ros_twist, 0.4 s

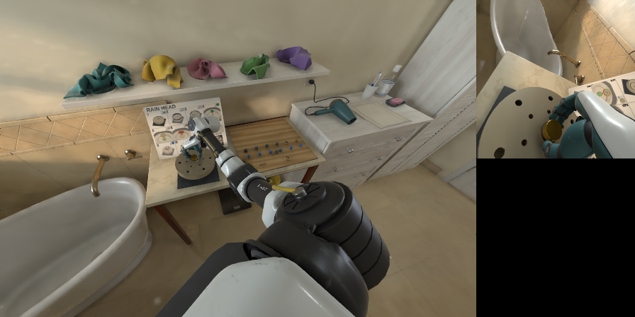R 594 -315 949, 0 1 -100, 76 65 1, 32, tips 15 23 124, 23 70 125, 6 71 125, -10 41 66, -21 39 59. Base. Head -47 48. Camera 46 -62 1558, 46 -49 -74, -73 -68 0

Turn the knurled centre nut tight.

twist: {linear: {x: 0.001, y: 0.000, z: -0.001}, angular: {x: 0.00, y: 0.01, z: -0.27}}
gripper: {position: 0.024}
thumb: {thumb_x: 0.002, thumb_y: 0.018, thumb_z: -0.003}
index: {index_x: 0.000, index_y: -0.010, index_z: -0.002}
middle: {middle_x: 0.000, middle_y: -0.010, middle_z: -0.003}
ring: {ring_x: 0.000, ring_y: 0.000, ring_z: 0.000}
little: {little_x: 0.000, little_y: 0.000, little_z: 0.000}
cmd_vel: {linear: {x: 0.000, y: 0.000}, angular: {z: 0.000}}
head: {pan: 0.00, tilt: 0.00}
